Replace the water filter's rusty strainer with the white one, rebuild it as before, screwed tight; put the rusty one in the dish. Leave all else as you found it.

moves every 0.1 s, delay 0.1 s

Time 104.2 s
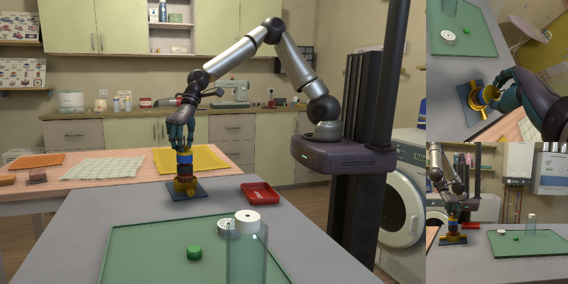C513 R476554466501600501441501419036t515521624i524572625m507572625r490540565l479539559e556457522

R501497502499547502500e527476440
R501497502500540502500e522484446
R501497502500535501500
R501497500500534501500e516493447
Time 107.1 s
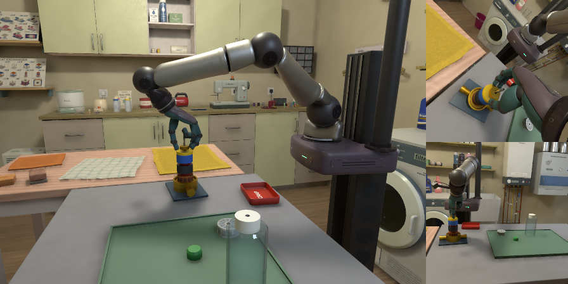C513 R476553466500600500592500540036t515521624i524572625m507572625r490540566l479539559e537481454

R501500501500499500500i500495500
R501500501500497500500t500505500i500495500m500496500
R501500501500495500500t500504500i500495500m500496500
R501499501499487500500t500499500i500495500m500496500
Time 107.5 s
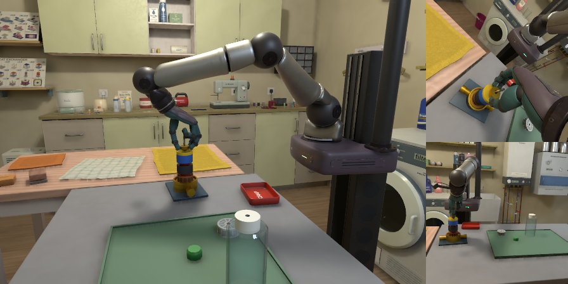C513 R476554466500600500591500541027t515526624i524567625m507568625r490540566l479539559e537481454

R501499501499476500500t500504499i500498499m500499500
R501500500500461500500t501512497i499495498m500496498r500500498l500500498
R501500500500447501500t502520494i498492497m499493497r500500497
R501499501500438501500t502520494i498491497m499492497l501500497
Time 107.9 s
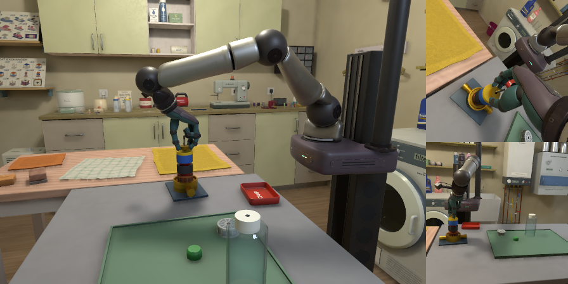C513 R476554466500600500580500561024t515527624i524566625m507566625r490540566l479539559e540479451

R501498501500433500500i498489497m500491497r500500497
R501498501501431500500t501518495r500500497l501501497
R501498501501431500500m500492497
R501499501501431501500r500500497l500500498
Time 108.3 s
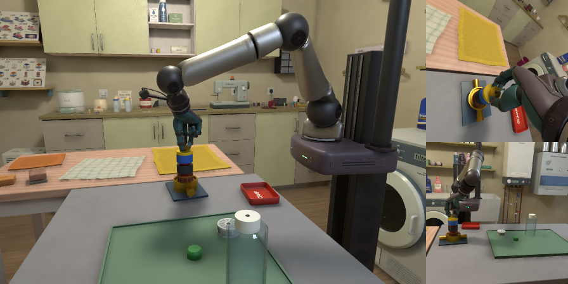C513 R476554466500600499520501598022t515528624i523565625m506566625r490540562l479539556e554468449

R501499501500431501500t501519494i499490497l500500498
R501499501500431501500r500501497l500500498
R501499501500431501500
R502499501500435501500
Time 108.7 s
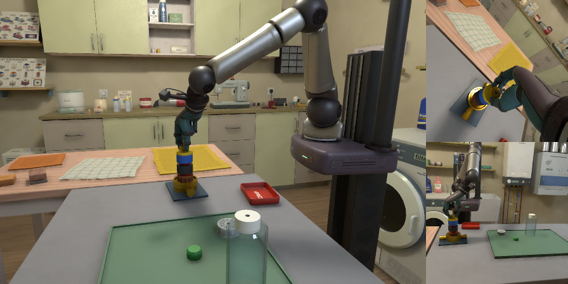C513 R476554466500600499445501584022t515528624i524565625m506565624r490540559l479540553e568455457

R502499501500441501500i498492498r500501498l500501499
R502499501500447501500
R501499501500454501500
R501499501499460501500i499490497r499501499l500501499
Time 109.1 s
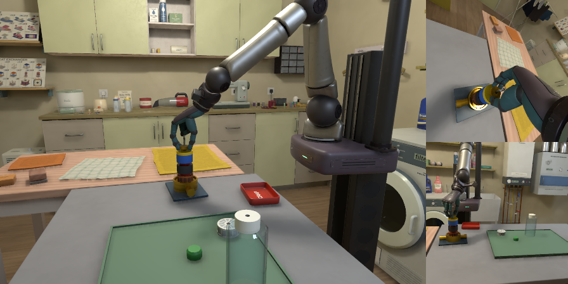C513 R476554466501600500404501529022t515528624i524565625m506565624r490542557l478541552e572448473

R501499502499464501500e491497548
R500499502499466501500
R500499502500466500500e487503550
R500499502500466500500e485506552
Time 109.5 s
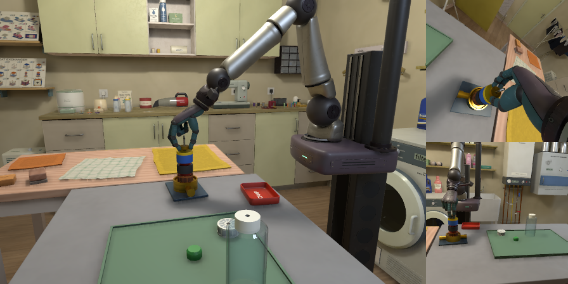C513 R476554466501600500401501486022t515529624i524565625m506566624r490542556l478542551e569446489

R500499502499465500500e484508550
R500499501499463500500
R500499501498454500500
R500498501498444500500
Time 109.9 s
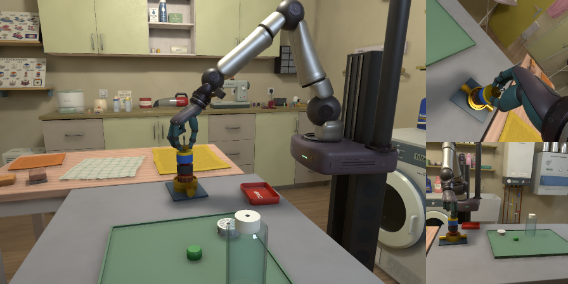C513 R476554466501600501414501449022t515529624i524565625m506566624r490542556l478542551e564448504

R500498501498436500500
R500498501498433500500
R500498501498432500500
R500498501498431499500
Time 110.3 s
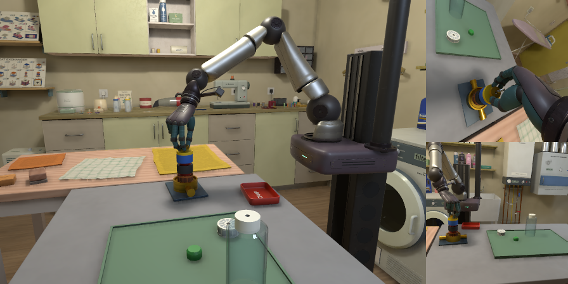C513 R476554466500600501464501407022t515528624i524564625m506565624r490542556l478542551e553459523

R500498501499431499500
R500499501500431499500
R501499501500431499500
R501499501500431499500
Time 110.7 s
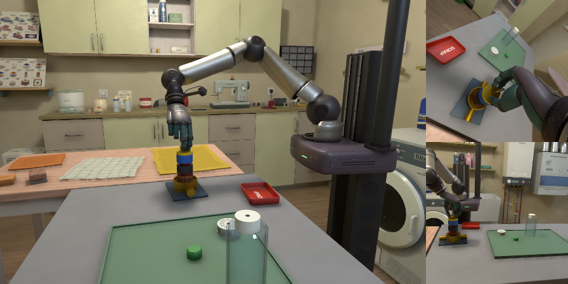C513 R476553466499600500539501408022t516528624i524565625m506565624r490542556l478542551e537474527

R501499500500431499500
R501499500501433499500
R501498500501440499500
R501498500502451499500
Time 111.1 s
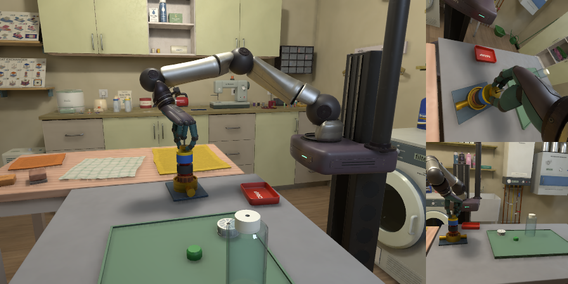C513 R476553466498600499592501462022t516528624i524565625m506565624r490542556l478542551e525485516

R501498500501468499500
R501499501501483499500
Rt499518494r500501500
hold
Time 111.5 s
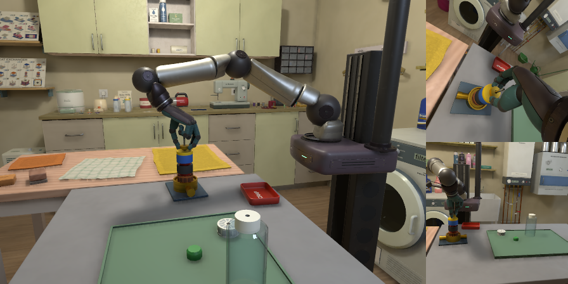C513 R476553466499600499600501504022t516528624i525565625m506565624r490542556l478542551e522488508

hold
hold
R501498500501501500500t500509498i499495499m500496499
R501498500500505500500t501500500i500500501m500499500
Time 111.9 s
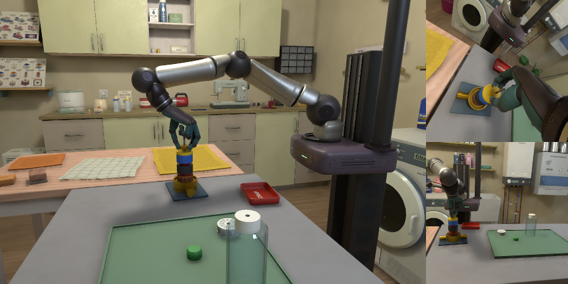C513 R476553466500600500600500506022t515529624i525565625m506566625r490543556l478542551e521488507

R501499500500515500500t500498500i500502500m500502500
R501499501500528500500t500496500i500504500m500504500
R501499501500544500500t500496500i500504499m500505500
R501499501500556500500t500497500m500503500
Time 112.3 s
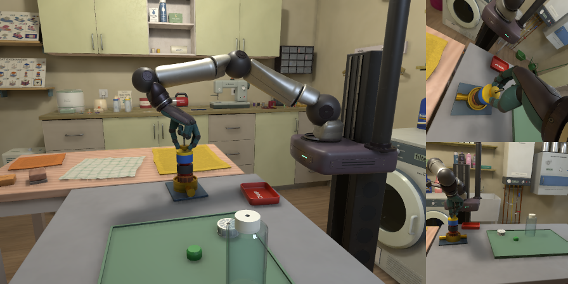C513 R476553466500600500600500492027t515526624i525568626m506568625r490543556l478542551e522488509

R501499501499564500500t500498500i500503500m500502500r500498503l500499503
R501499501499568500500t500498500i499502500r500499503
R501499501499569499500m501501500r500498507l501498506
R501499501499570499500r500500504
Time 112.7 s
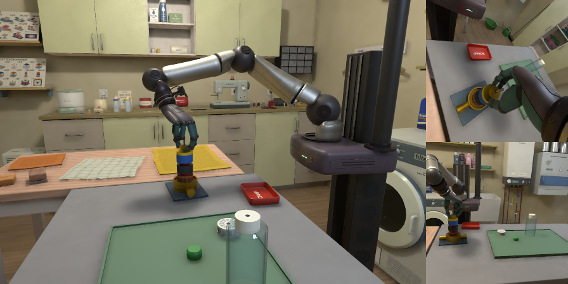C513 R476553466499600501574501433033t515523624i525571625m506571625r490542558l478541553e529481520

R501499501499570500500l500500503
R501499501499570500500r500500502l500500502
R502499502499570501500r500500502
R501500502500570501500l501499502
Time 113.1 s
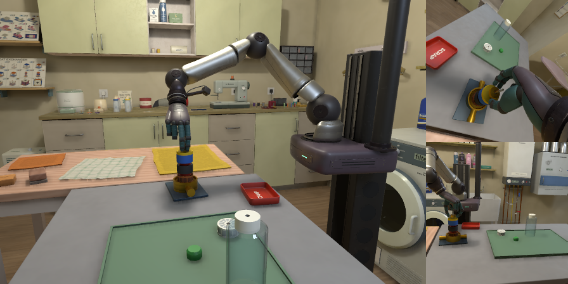C513 R476553465501600500505500400035t515522624i524572625m507572625r490542562l478540557e544468527

R501500502500569501500r500500502l501500501
R501500501500566501500l501500501
R501499502500557501500r500499501
R501498502500547501500r500499501
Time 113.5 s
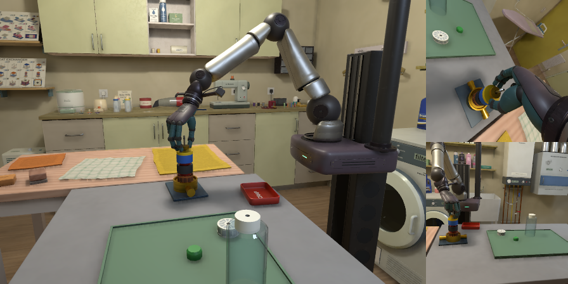C513 R476554466502600500434501425035t515522624i524572625m507572625r490541565l479539559e559453516

R501497502500539502500e522485447
R501497501500536502500
R501497500500534501500e516494450
R501497499500533501500
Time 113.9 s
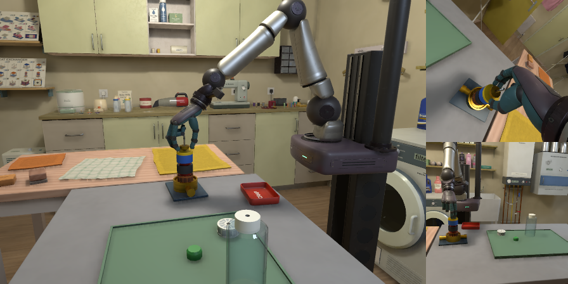C513 R476554466501600500406501466035t515522624i524572625m507572625r490540566l479539559e567447498

R500498500500533501500e512500454
R500498501500533501500
R500498501500538500500
R500498501501544500500e505509450
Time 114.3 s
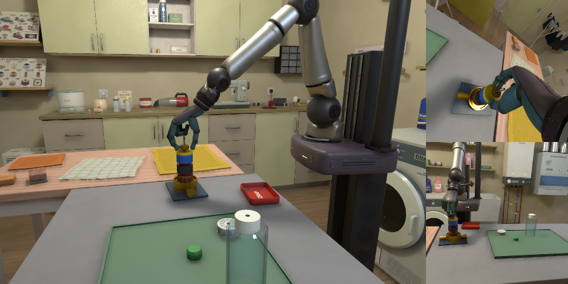C513 R476554466501600499400501502035t515522624i524572625m507572625r490540566l479539559e571446482

R500498501501551500500
R500498501501559501500
R500498501501565501500
R501499500501568501500
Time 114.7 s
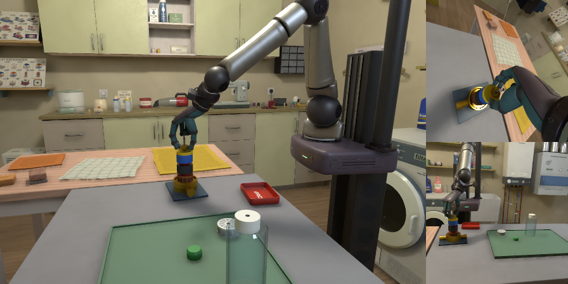C513 R476553466501600499415501553035t515522624i524572625m507572625r490540566l479539559e572450466

R502499500501569500500
R502500500500569499500
R503501500500569499500
R502502499499569499500
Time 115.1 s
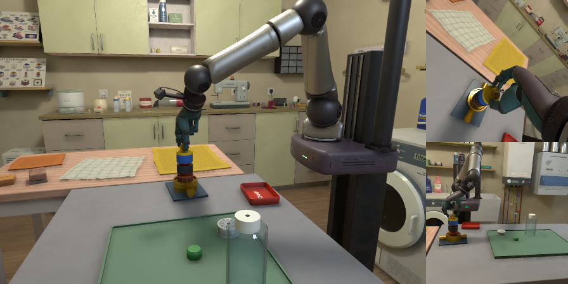C513 R475553466499600500475500597035t515522624i524572625m507572625r490540566l479539559e564460452

R502502499499569499500
R502501500499569498500
R502501501499567498500
R502501501498560498500
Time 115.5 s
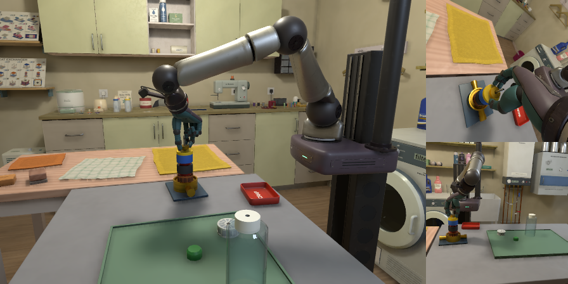C513 R476553466498600501550500586035t515522624i524572625m507572625r490540566l479539559e549474447

R502501501498548499500
R502501501498531499500
R501500501
hold
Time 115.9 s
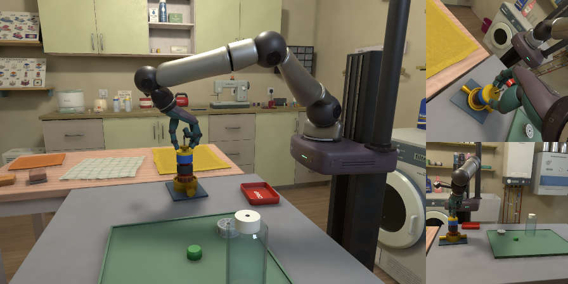C513 R476553466499600501589500545035t515522624i524572625m507572625r490540566l479539559e538481452

hold
R501500501
Rt500501500m500499500
Rt500504500i500496500m500496500
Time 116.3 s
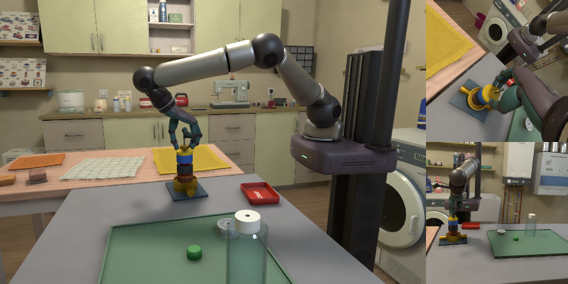C513 R476553466500600500592500540035t515522624i524572625m507572625r490540566l479539559e537482453

R501500501500499500500
R501499501500498500500t500504500i500496500m500496500
R501499501500496500500t500504500i500496500m500496500
R501499501500488500500t500499500i500496500m500496500
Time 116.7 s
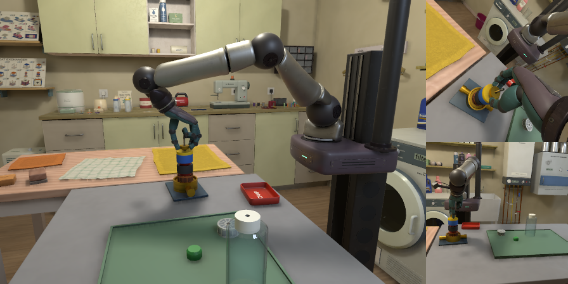C513 R476553466500600500591500541027t515525624i524568625m507567625r490540566l479539559e537482453

R501500501500477500500i500496500m500495500
R501500501500462500500t500501500i499500500m499500500
R501499500500447500500t500509498i499497499m500497498r500500499l500500499
R501499500500437500500t501517496i499493498m500494497r500500497l500500497e543472483
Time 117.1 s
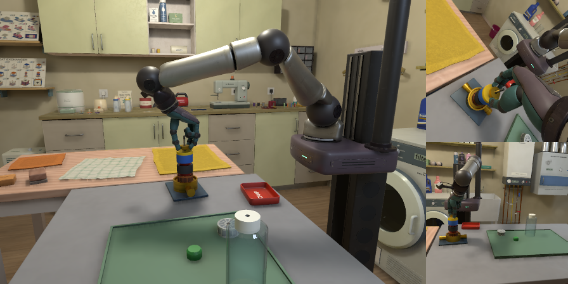C513 R476553466500600500576500565026t515525624i524566625m506565625r490540566l479539559e541480450

R501498501500432500500t502520494i499490497m500491496
R501498501500430500500r500500497
R501498501500430501500i499489497m499491497r500500497l501501498
R501498501500430501500l501501498
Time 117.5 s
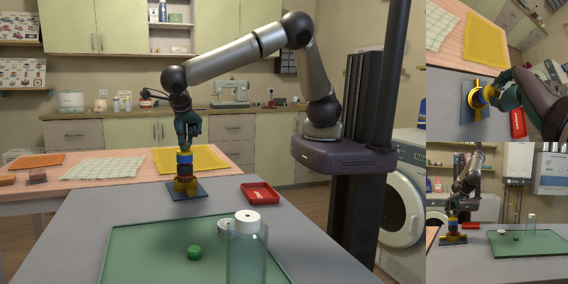C513 R476553466500600499511501599022t515528624i524565625m506564624r490540563l479539556e555469447

R500498501500430501500r500500497l501501498
R500498500501430501500i498491497m500492497r500500497l500500498
R501499500500430501500
R501498500500435501500t502520494r500501497l500500498
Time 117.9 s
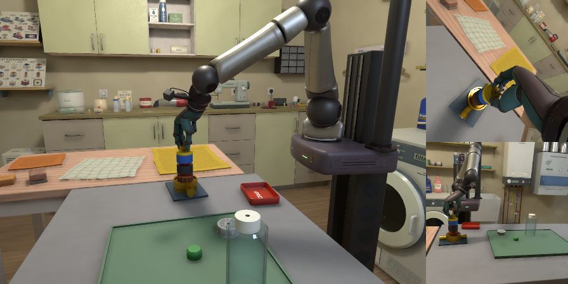C513 R476553466501600499437501578022t515527624i524564625m506563624r490540559l479540554e569456455

R501498500500442501500
R501499500499449501500
R501499500499455501500i499490497r500501499l500501499
R501498500499460501500t500515496i499491498m500494498
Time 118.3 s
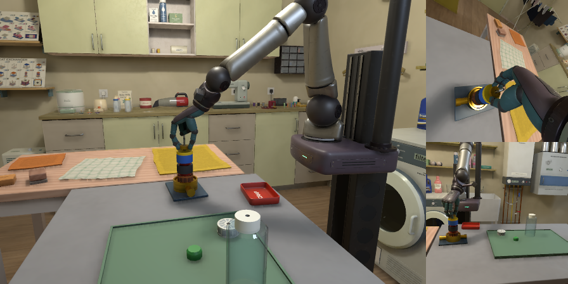C513 R476553466502600500403502523022t516528624i523565625m506564625r490541557l479540552e572448472

R501498500500464501500t500513496i499492498m500495498r500501499l500501499e492496548
R501498500500466501500t501513497r499501499l500501499e491499547
R501498501500466501500t501512497i499493498e489502548
R501498501499464501500t501513497i499492498e486505551
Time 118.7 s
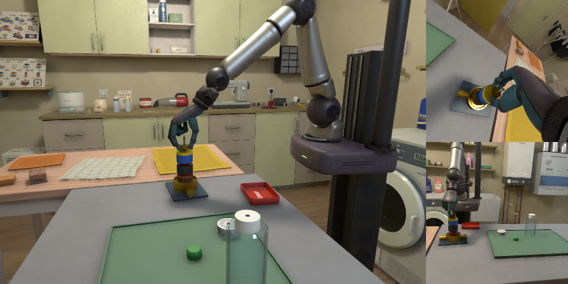C513 R476553466501600500402501483022t515528624i524565625m506564625r490542556l478542551e570446488

R501498501499462501500r500501500
R501497500499461501500t502516496i499491498m500493498e482511551
R501497500499453500500t502518495i499490497m500492497
R501497500499444500500
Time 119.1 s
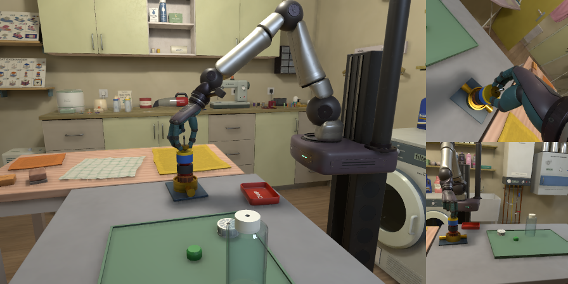C513 R476553466501600501417501444022t515528624i524565625m506564625r490543556l478542551e565448504

R501496500499436501500t502514496i499491497m500493497
R501496500498432501500t502513497i499493498m500494498
R501496501498437501500t503515496i498492498
R501496501499446500500t503518495i498491498m500493498
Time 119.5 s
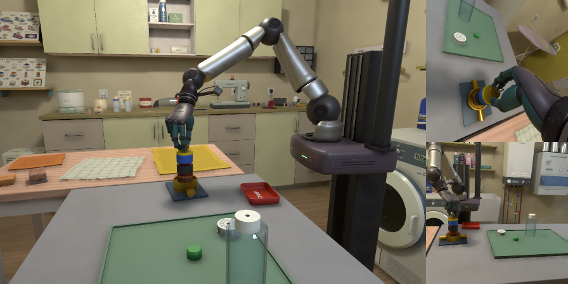C513 R476553466501600501473501404022t514527624i524565625m506564625r490543556l478542551e554458521

R501496501499463500500t502520494i498491497m500493497
R501497501500479500500i499490497
Rt501521494i499488496m500491497
hold
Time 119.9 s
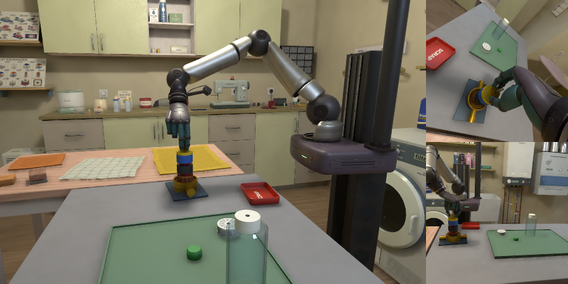C513 R476553466500600500513500401022t515528624i524565625m506564625r490543556l478542551e544467526

hold
hold
R501499500
hold
hold
hold
R501499500
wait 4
Rt503520493i497488496
hold
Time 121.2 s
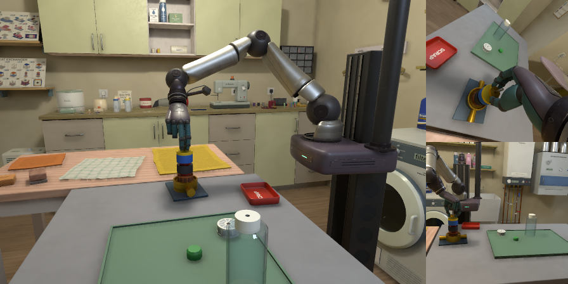C513 R476553466500600500515500401021t515528624i524565625m506564626r490543556l478542551e543468526

hold
Rt503520494
R501498501500501500500t501510498i499494499m500496499
R501497501500505500500t499500500i501500500m500501500
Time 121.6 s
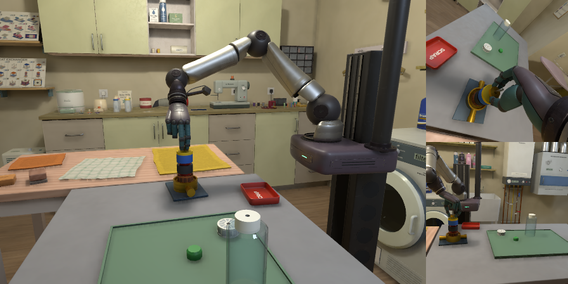C513 R476553466500600500515500401022t515528624i523565625m506563625r490543556l478542551e543468526

R501496501500515500500t500498500i500502500m500503500
R502497501500528500500t500496500i500504500m500504500
R502498500500542500500t500494500i500507500m500508500r500498502l500499502
R502500500500554500500i500506500m500506500r500497504l500499503
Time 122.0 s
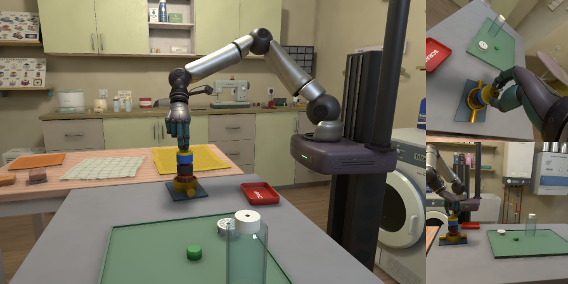C513 R476552466500600500501500400027t515525625i524567626m506566626r490543556l478542551e546465525

R501500500500560500500t500498500i500503500r500498506l501498506
R501500501500562500500l501499503
R501500501500557501500r500500503
R501500502500551501500r500500502l500500502
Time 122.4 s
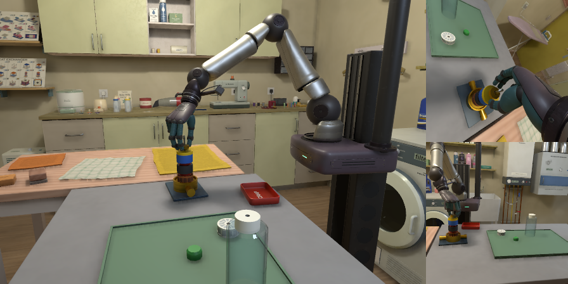C513 R476553466501600500442501419036t515521625i524572626m506572626r490540561l478540556e558453517

R501499501500545501500r500500502
R501498501500541501500r500500502e520487445
R501497500500537501500r500500502l500500502
R500497500500535501500r500500502e515496450
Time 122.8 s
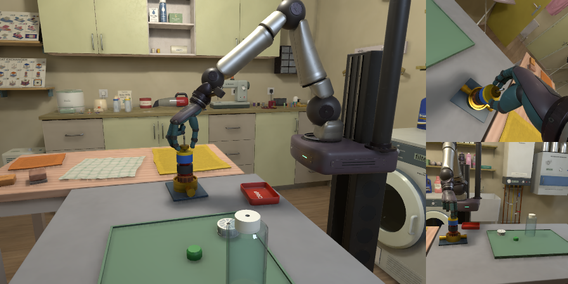C513 R476553466501600500408501461036t515521625i524572626m506572626r490540564l478540557e567447499

R500498500500534501500e513500451
R500498500501536500500l501499501e511503453
R500499501501539500500
R500498501501541501500
